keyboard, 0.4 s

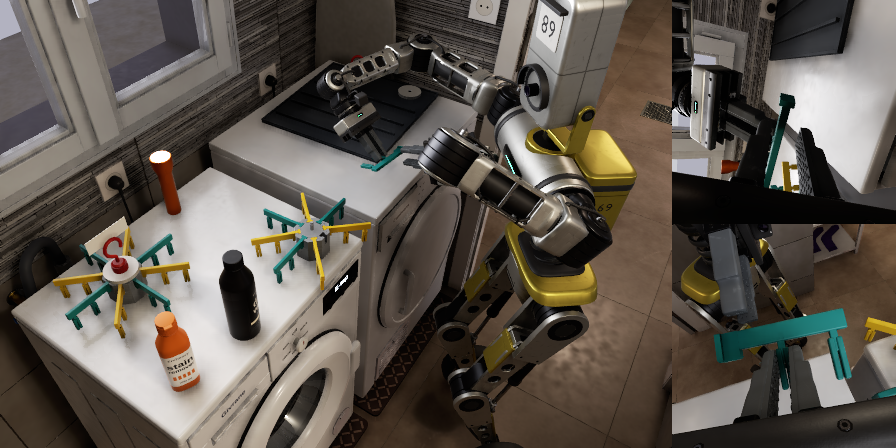R 111 836 1134, 57 64 -51, -66 0 -75, 11. L 180 826 1116, -70 34 63, 25 94 -23, 24. Base. Camera 1915, 0 69 73, 100 0 0

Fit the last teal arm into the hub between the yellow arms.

R> d1 f1 s1 x11 L> a1 w1
